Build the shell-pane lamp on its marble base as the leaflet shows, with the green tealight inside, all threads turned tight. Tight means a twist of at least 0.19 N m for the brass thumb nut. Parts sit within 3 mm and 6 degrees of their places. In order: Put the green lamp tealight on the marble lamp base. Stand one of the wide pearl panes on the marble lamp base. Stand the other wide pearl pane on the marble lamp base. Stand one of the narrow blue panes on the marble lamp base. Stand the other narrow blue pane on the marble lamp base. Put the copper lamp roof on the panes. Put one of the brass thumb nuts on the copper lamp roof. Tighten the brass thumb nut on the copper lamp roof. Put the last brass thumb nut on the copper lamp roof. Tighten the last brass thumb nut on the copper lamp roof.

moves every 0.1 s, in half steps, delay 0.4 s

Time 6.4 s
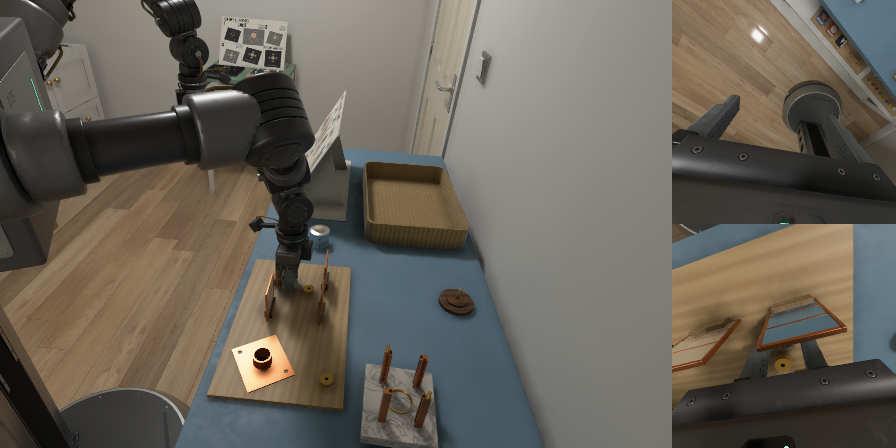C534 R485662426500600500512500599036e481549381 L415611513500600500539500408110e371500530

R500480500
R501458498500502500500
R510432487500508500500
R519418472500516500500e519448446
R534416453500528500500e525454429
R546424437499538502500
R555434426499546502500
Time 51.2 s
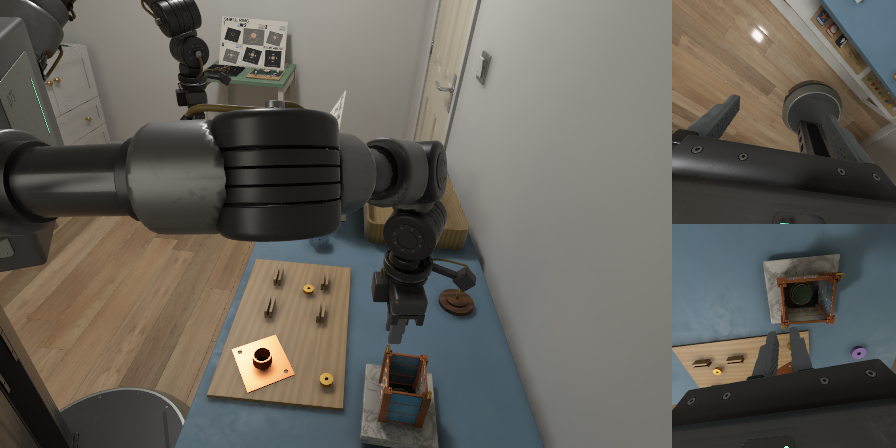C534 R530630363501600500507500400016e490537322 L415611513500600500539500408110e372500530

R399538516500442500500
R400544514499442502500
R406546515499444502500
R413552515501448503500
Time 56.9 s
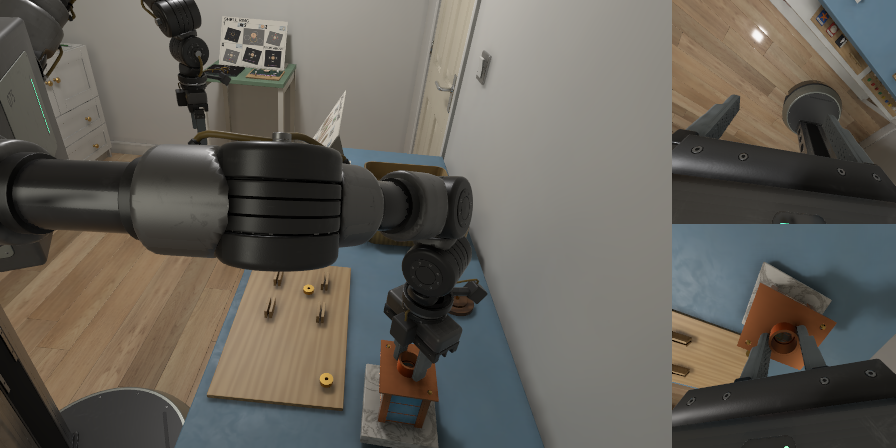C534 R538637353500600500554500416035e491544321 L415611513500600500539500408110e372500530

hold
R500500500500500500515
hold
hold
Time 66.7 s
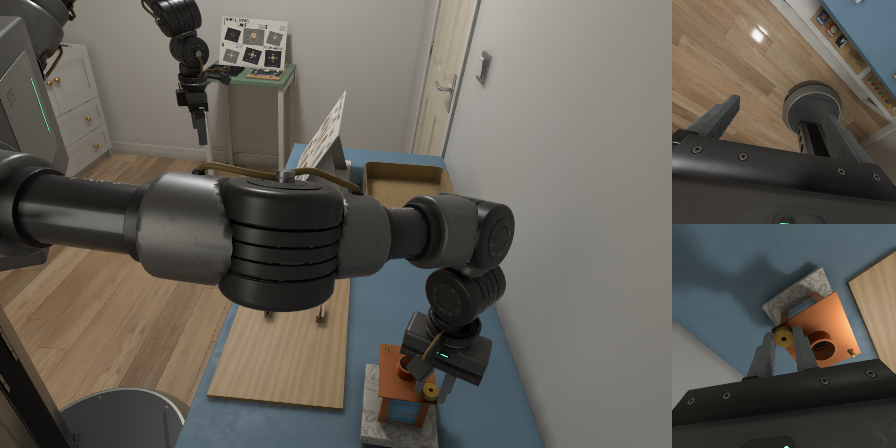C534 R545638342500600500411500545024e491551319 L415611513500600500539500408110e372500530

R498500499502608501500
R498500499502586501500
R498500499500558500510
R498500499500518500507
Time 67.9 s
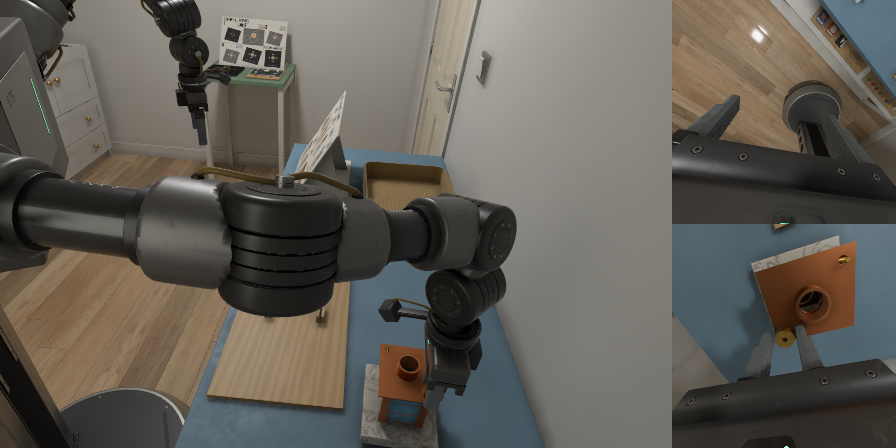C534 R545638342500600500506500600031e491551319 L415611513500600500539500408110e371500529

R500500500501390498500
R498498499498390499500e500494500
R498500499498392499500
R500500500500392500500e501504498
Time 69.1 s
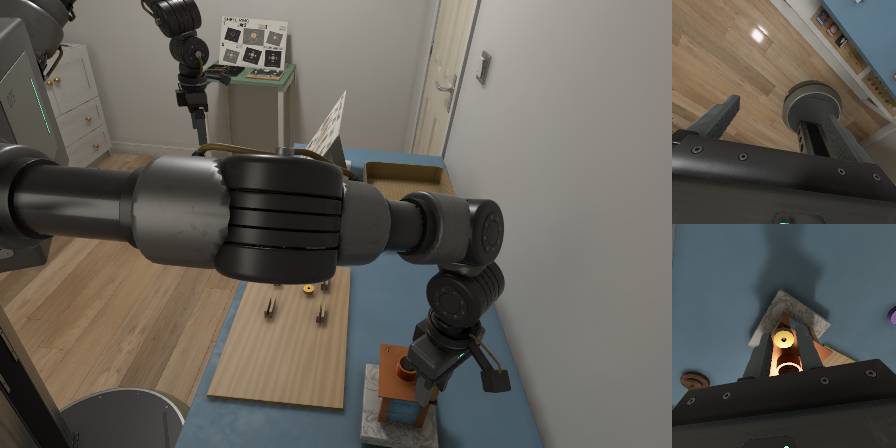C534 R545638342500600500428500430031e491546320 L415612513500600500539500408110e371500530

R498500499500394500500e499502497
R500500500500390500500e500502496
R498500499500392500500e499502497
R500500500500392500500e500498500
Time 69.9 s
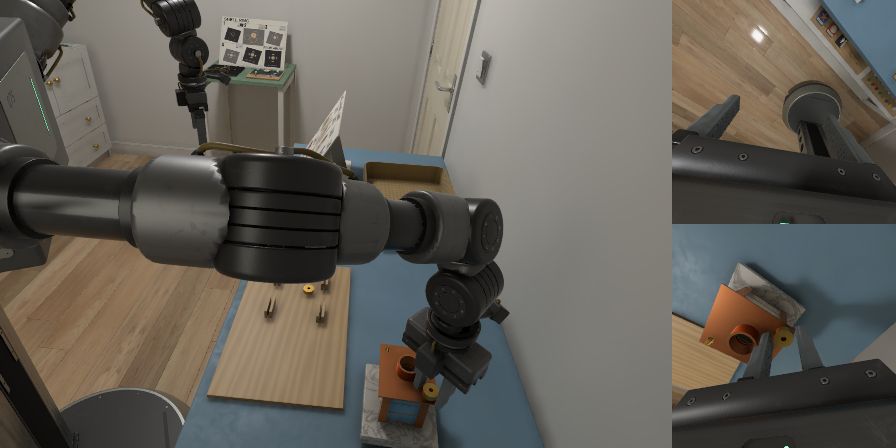C534 R545638342500600500572500430031e491546320 L415611513500600500539500408110e371500529

R500500500500444500500
R500500500500468500500
hold
hold
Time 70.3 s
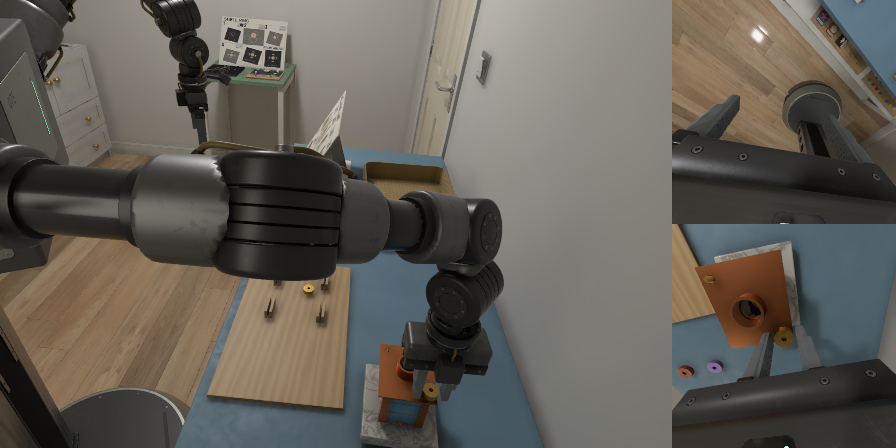C534 R545638342500600500600500503031e491546320 L415611513500600500539500408110e371500529

R500500500500512500487
R500500500500530500500
R500500500500562500500
R500500500500592500500
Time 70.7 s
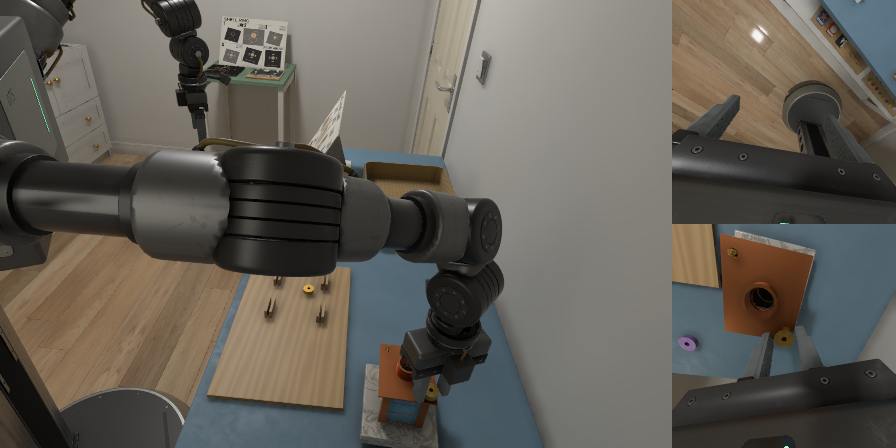C534 R545638342500600500596500530031e491545320 L415611513500600500539500408110e372500530

R500500500500606500500
R500500500500610500500
R500500500500610500492
R500500500500610500500e500510500
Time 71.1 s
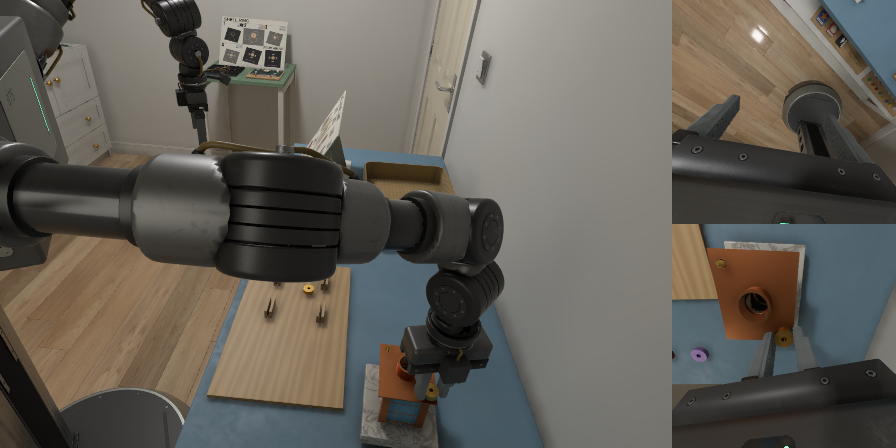C534 R545638342500600500600500506024e491546320 L415611513500600500539500408110e372500530

R500500500500610500500e502500497
R500500500500608500500
R500500500502608501500e500500500
R500500500502608501500
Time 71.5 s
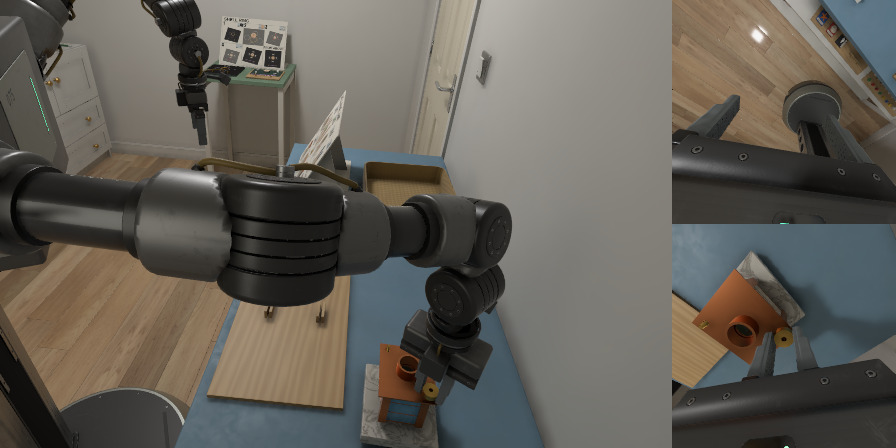C534 R545638342500600500575500434024e491551319 L415611513500600500539500408110e372500530

R500500500500612500500e500498500
R500500500500610500500e501494498
R501500498500610500500
R501500498500610500500e501500498
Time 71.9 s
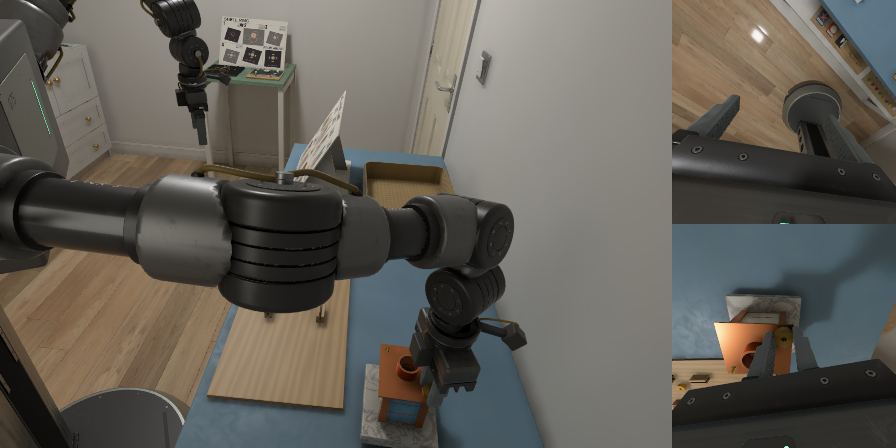C534 R545638342500600500504500400024e491551319 L415611513500600500539500408110e371500529

R501500498500608500500e500496500
R501500498500610500500
R499500497500610500500e500498496
R499500497500610500500
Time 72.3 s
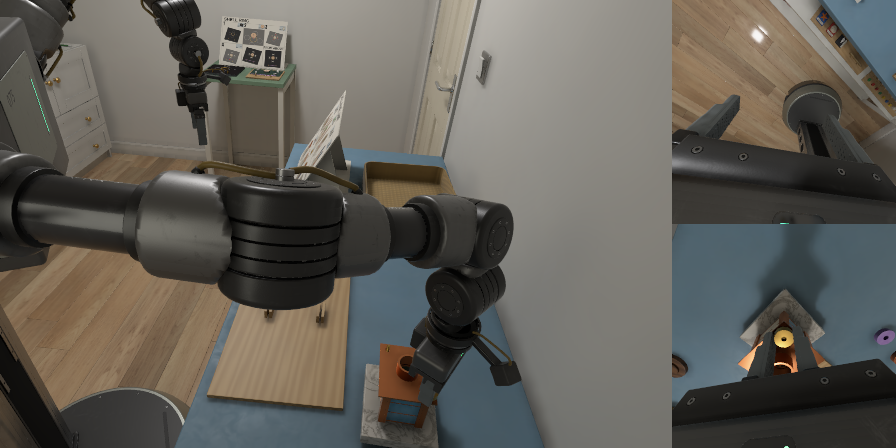C534 R545638342500600500430500429024e491551319 L415611513500600500539500408110e372500530

R498500499500608500500e499500497
R498500499500610500500e497498501
R498500499500610500500e500494500
R498500499500610500500
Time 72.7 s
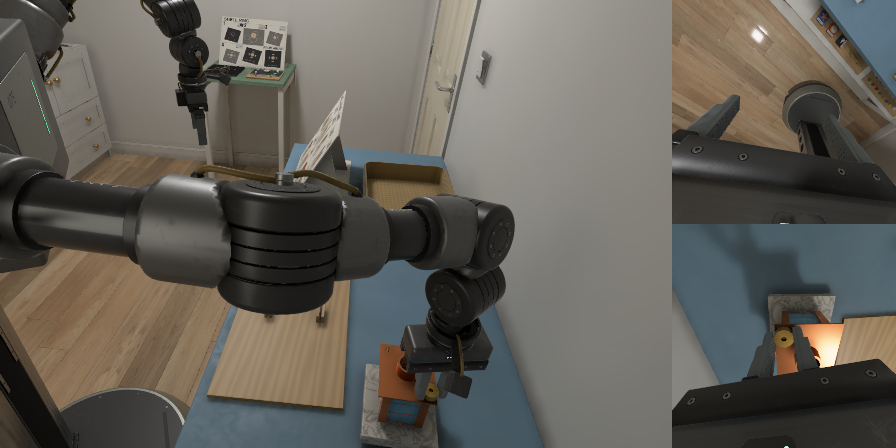C534 R545638342500600500400500501024e491551319 L415611513500600500539500408110e371500529

R498500499502608501500e500500500
R498500499502610501500 Le498504499
R498500499500610500500e498498499
R498500499500606500500
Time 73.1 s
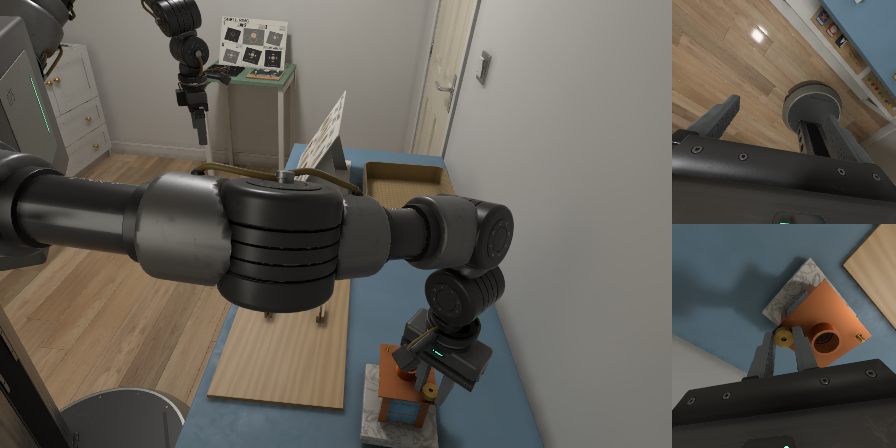C534 R545638342501600500432500573024e491551319 L415611513500600500539500408110e372499530

R498500499502584501500
R498500499502556501510
R498500499500518500507
R498500499500482500500
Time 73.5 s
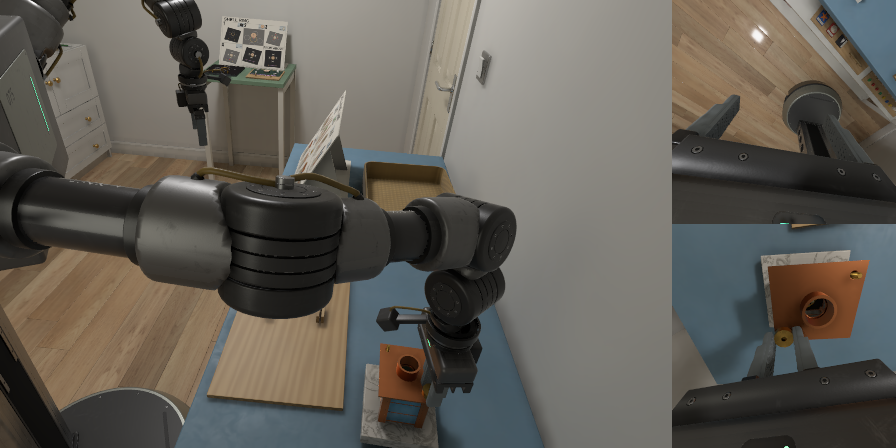C534 R545638342501600500505500600024e491552319 L415612513500600500539500408110e372500530

R498500499500442500500
R500498500500410500500e502480501
R502498501500394500500
R502498501500392500500
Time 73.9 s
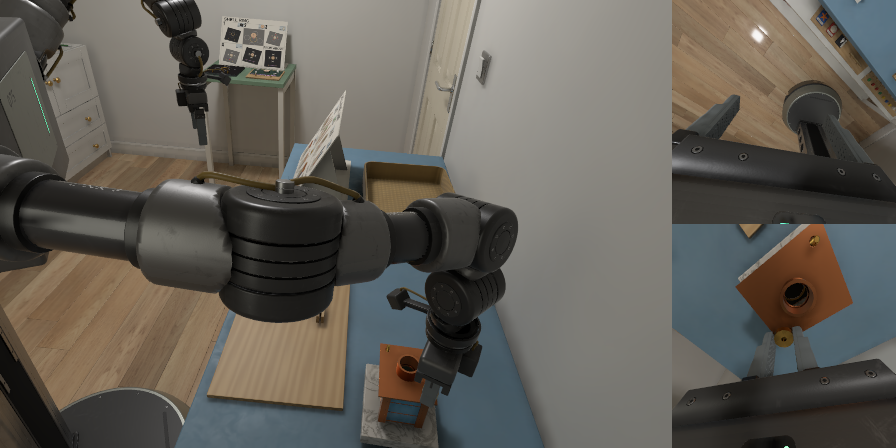C534 R545638342500600500546500589024e491553319 L415611513500600500539500408110e371500530

R499500502500394500500
R499500502500394500500
R500500500500394500500
R501498498500392500500
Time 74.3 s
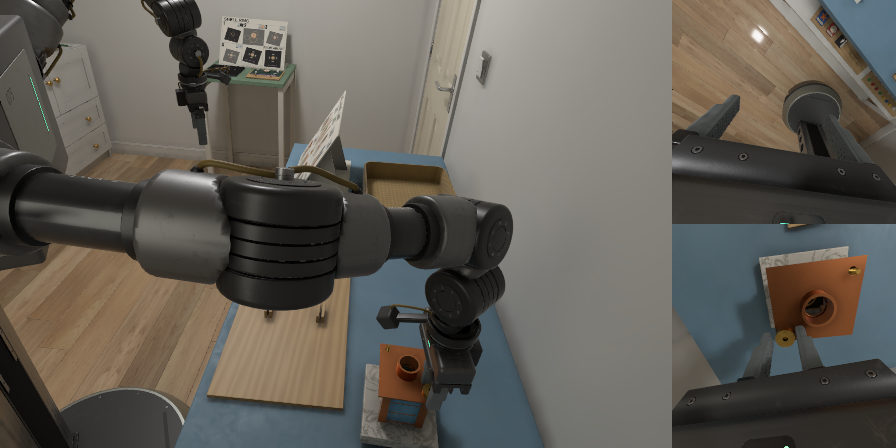C534 R545638342500600500490500600031e491550319 L415611513500600500539500408110e372499530

R498500499500394500500e499498497
R500500500500392500500
R500500500500392500500e500500496
R500498500501394498500e499500497
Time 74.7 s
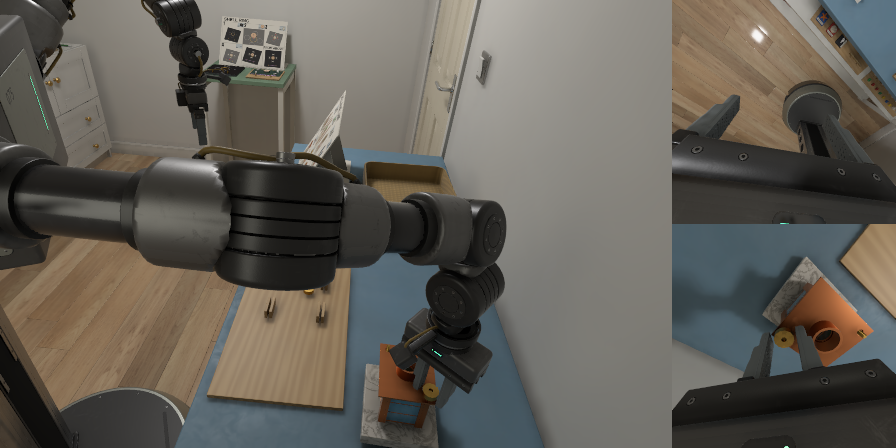C534 R545638342500600500422500563031e491547320 L415611513500600500539500408110e372500530

R498500499498394499500e500504496
R500500500498392499500
R500500500500394500500e500500500
R500498500500394500500
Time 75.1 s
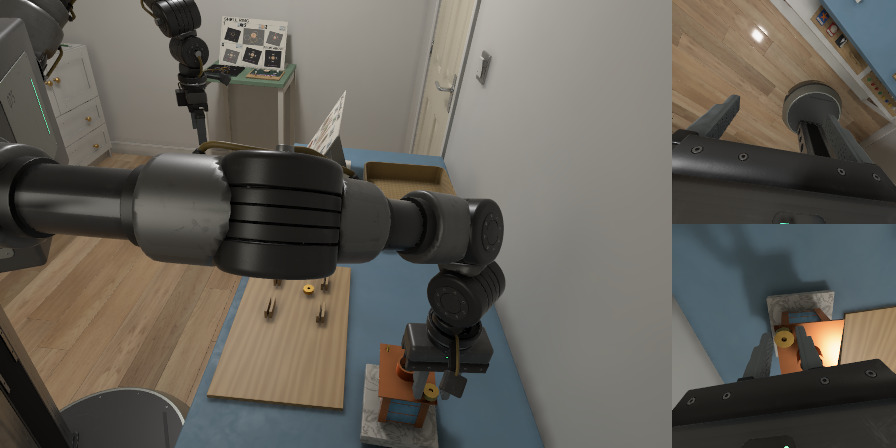C534 R545638342500600501401500490031e491546320 L415611513500600500539500408110e371500530

R498500499500392500500e500506496
R500500500500394500500
R501502498500392500500e501504498
R502498501501392498500
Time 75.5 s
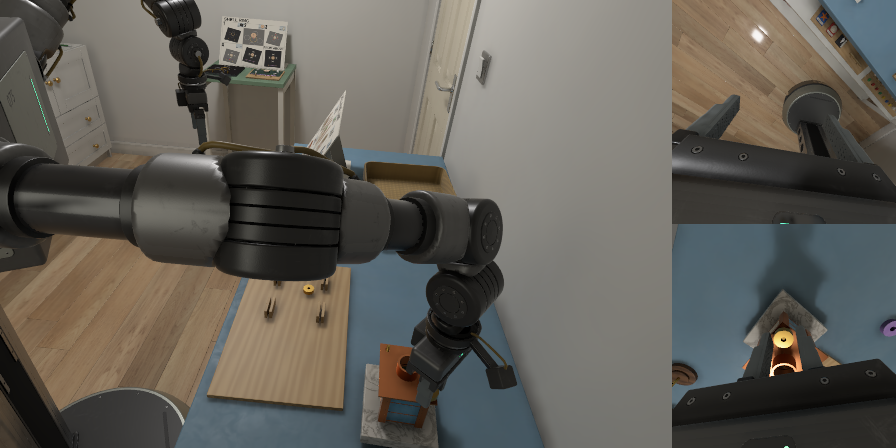C534 R545638342500600500430500429031e491546320 L415611513500600500539500408110e371500530

R500500500500392500500e500498496
R498498499500394500500e500504500
R498500499500394500500
R500500500500394500500e500498500
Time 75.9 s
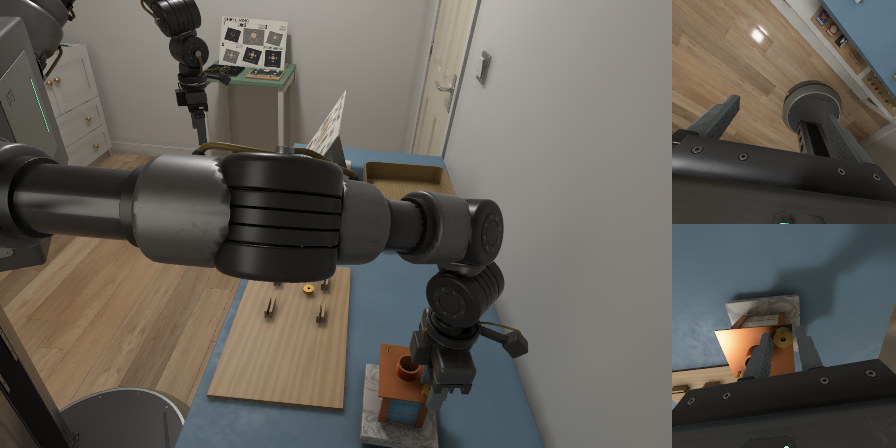C534 R545638342500600500511500401031e491546320 L415611513500600500539500408110e372500530

R500500500500392500500e500502500
R500500500500396500500e500504496
R500498500500418500500
R500500500500444500500
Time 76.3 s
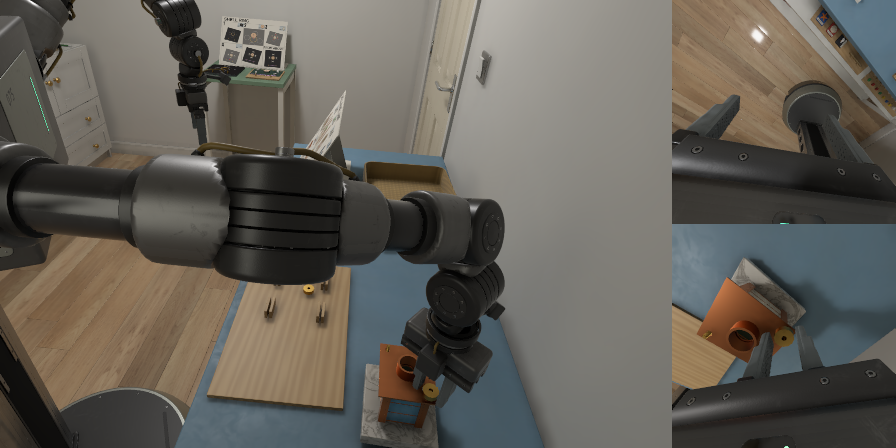C534 R545638342500600500578500437031e491546320 L415611513500600500539500408110e372500530

R500500500500470500500
hold
hold
hold
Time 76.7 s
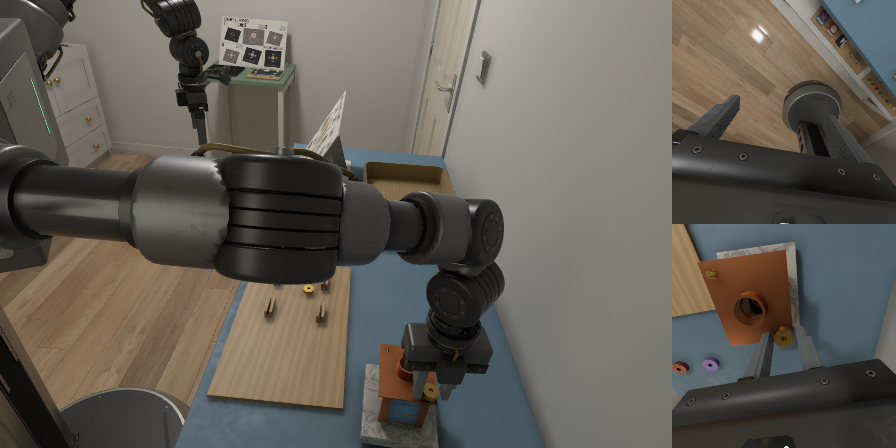C534 R545638342500600500600500505031e491546320 L415611513500600500539500408110e371500530

R500500500500512500487
R500500500500528500500
R500500500500560500500
R500500500500590500500
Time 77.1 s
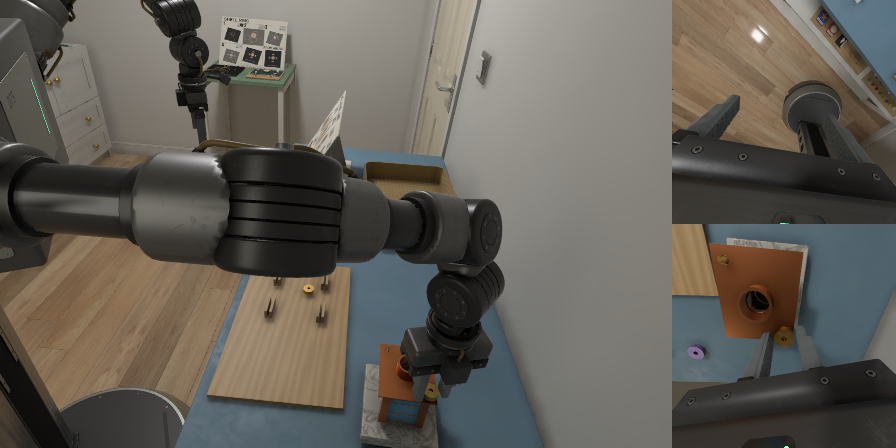C534 R545638342500600500598500518031e491546320 L415611513500600500539500408110e371500530

R500500500500604500500
R500500500500606500492
R500500500500608500500
R500500500500608500500e502508497
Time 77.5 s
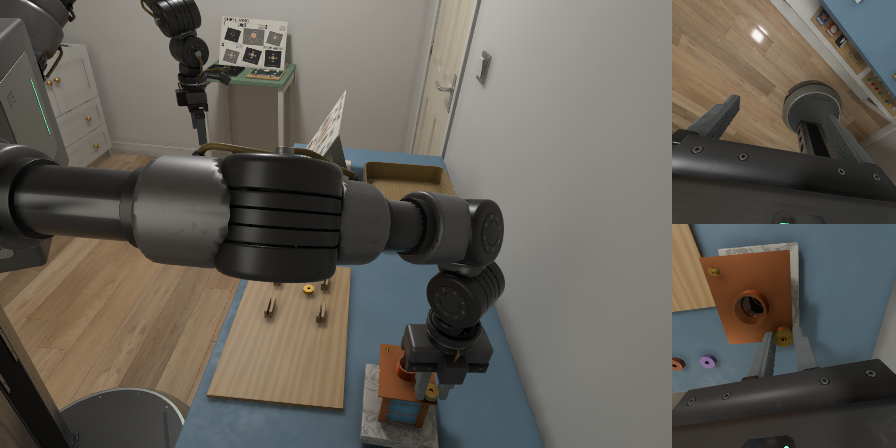C534 R545638342500600500600500495024e491547320 L415611513500600500539500408110e371500530

R500500500500608500500e500498500
R500500500500606500500
R500500500500606500500e500500500
R501500498500608500500
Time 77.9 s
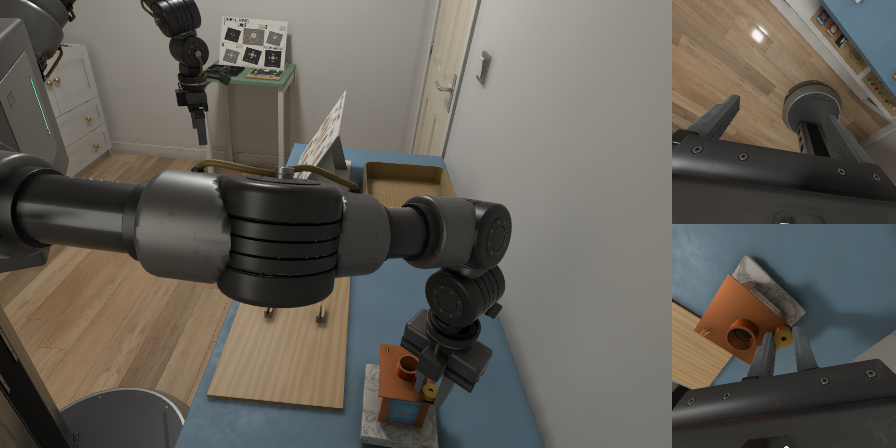C534 R545638342500600500568500427024e491551319 L415611513500600500539500408110e371500530

R501500498500608500500e503498499
R501498498500608500500e499496502
R501498498500606500500
R501498498500608500500e500498500
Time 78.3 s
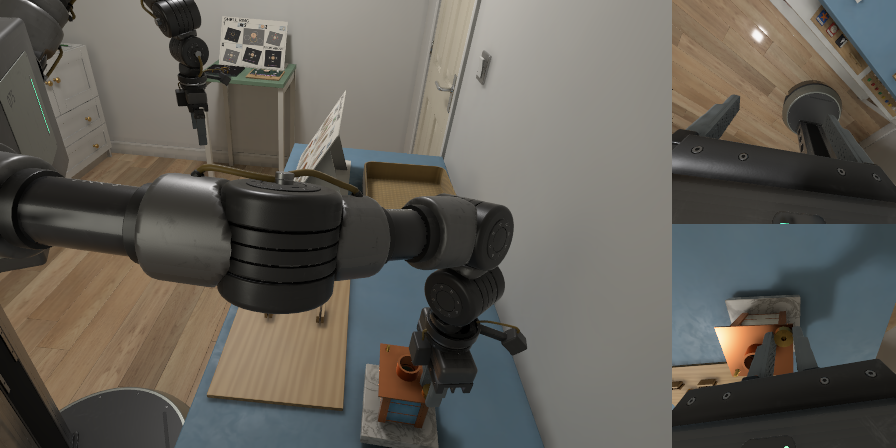C534 R545638342500600500496500400024e491551319 L415611513500600500539500408110e371500530

R501498498500608500500
R501498498500606500500e500500500
R499498497500606500500e499494497
R499498497500606500500e498492499
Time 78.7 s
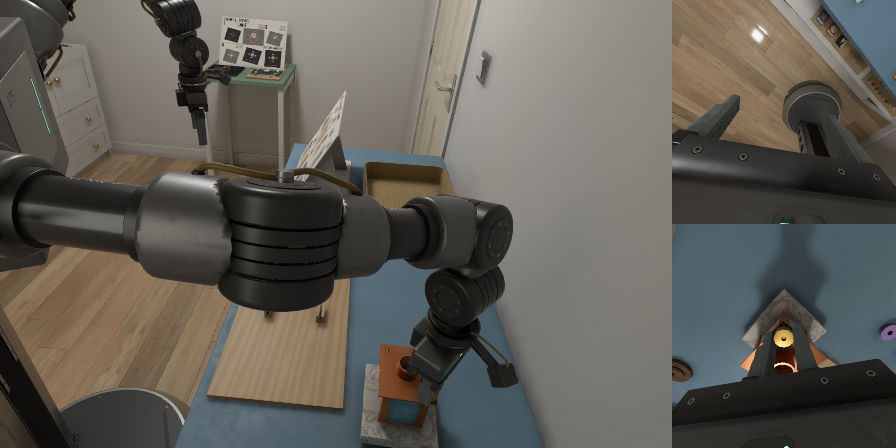C534 R545638342500600500426500432024e491552319 L415612513500600500539500408110e371500530

R499498497500608500500
R499498497500608500500e497500501
R499498497500608500500
R499498497500606500500e500496500
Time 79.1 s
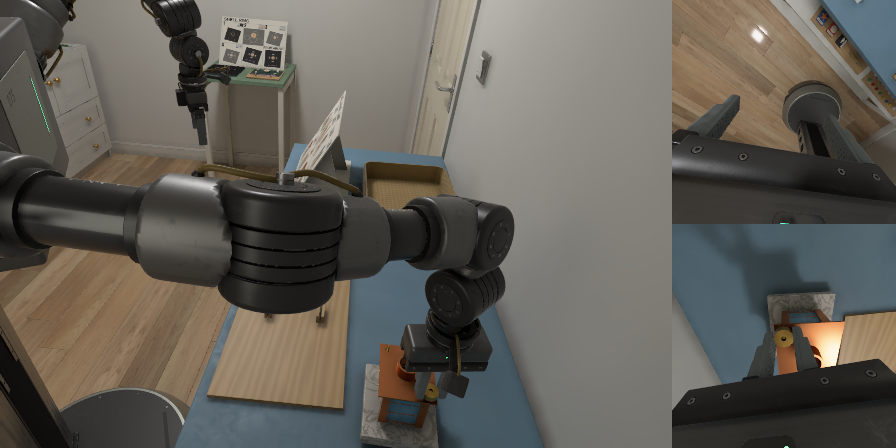C534 R545638342500600501400500504024e491551319 L415611513500600500539500408110e371500530

R498498499500608500500e500492500
R498498499502608501500
R498498499502608501500e497498501
R498498499502602501500
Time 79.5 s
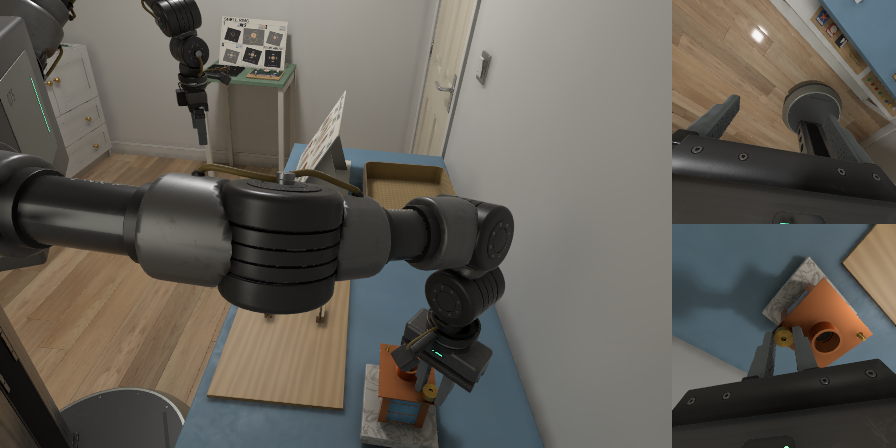C534 R545638342501600500433500574024e491552319 L415611513500600500539500408110e372500530

R498498499500582500500
R498498499500556500510
R498498499500518500508
R498498499500482500500
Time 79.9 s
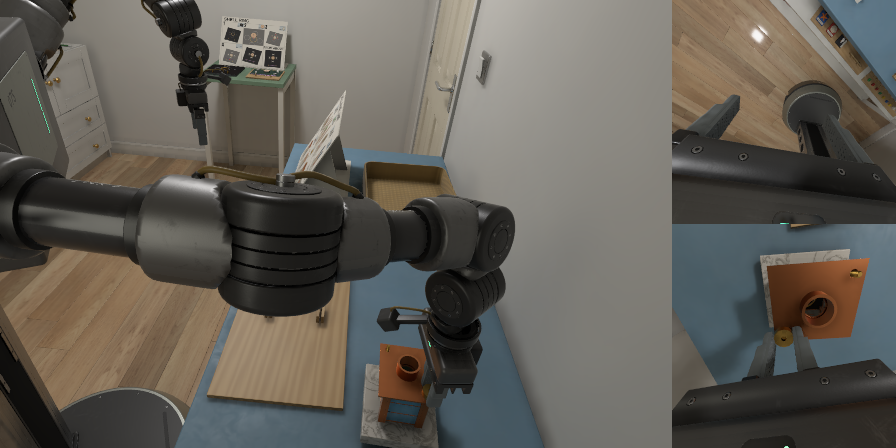C534 R545638342500600500506500600024e491551319 L415611513500600500539500408110e371500530

R499498502500442500500
R499500502500410500500e501480503
R499500502500396500500
R500500500500394500500
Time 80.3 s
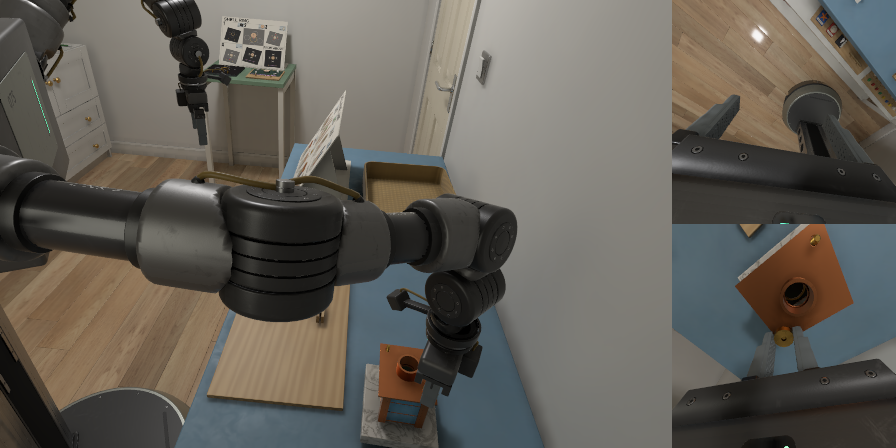C534 R545638342500600500546500589031e491553319 L415611513500600500539500408110e371500530

R500500500500394500500
R500498500500394500500
R498500499500396500500
R500500500500394500500e500496500
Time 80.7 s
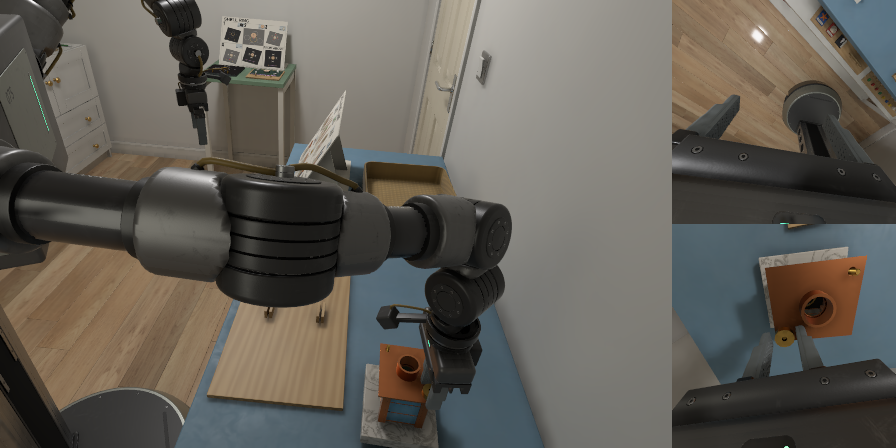C534 R545638342500600500490500600032e491549319 L415611513500600500539500408110e372499530

R500500500498392499500
R501498498498394499500e500500500
R500498500500396500500
R498502499500394500500e500506496
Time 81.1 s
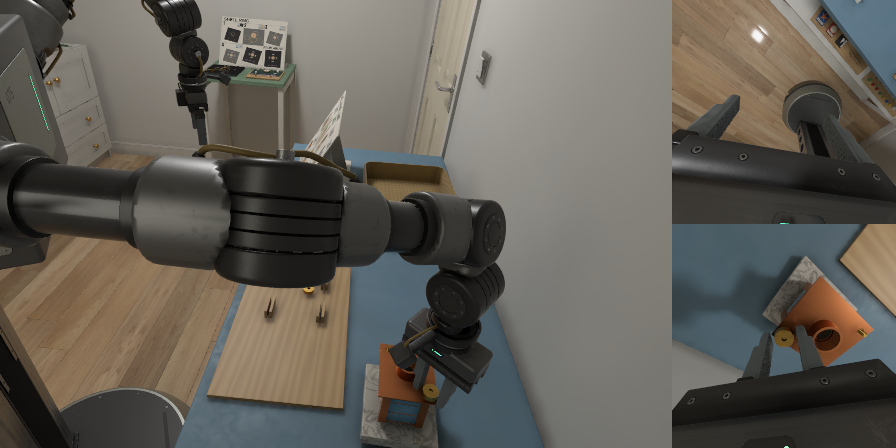C534 R545638342500600500424500565032e491546320 L415611513500600500539500408110e372499530

R500500500500394500500
R501500498500394500500e500502500
R500498500500394500500e500502500
R500498500500394500500
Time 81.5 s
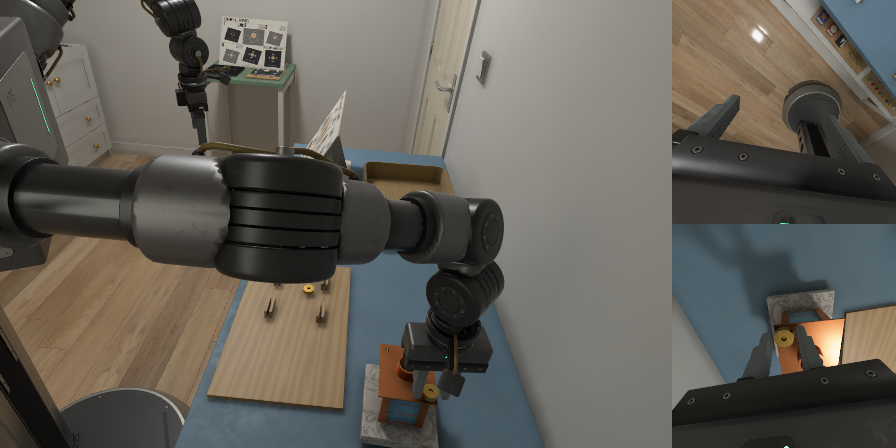C534 R545638342500600500400500491032e491546320 L415611513500600500539500408110e372500530

R500500500501394498500e499496502
R499500502501392498500e499502495
R498500499500392500500
R500500500498394499500e501502498
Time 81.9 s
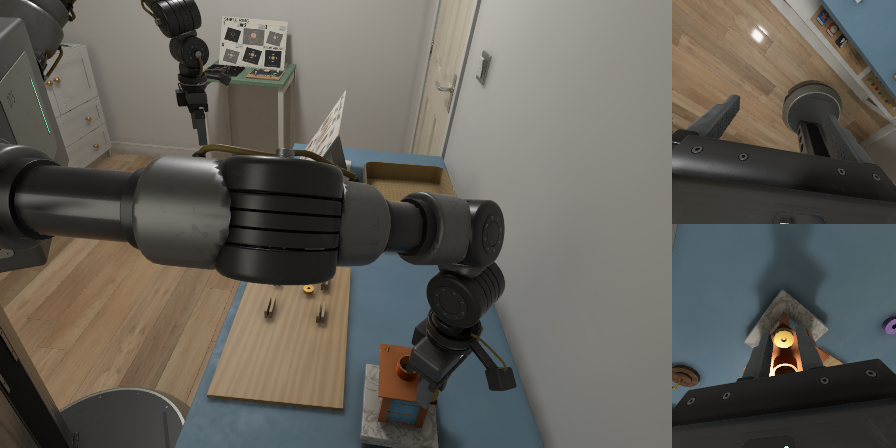C534 R545638342500600500435500424032e491547320 L415611513500600500539500408110e371500530

R500498500498396499500
R498500499500394500500e500502500
R500500500500394500500e499502497
R500500500500394500500e500508496
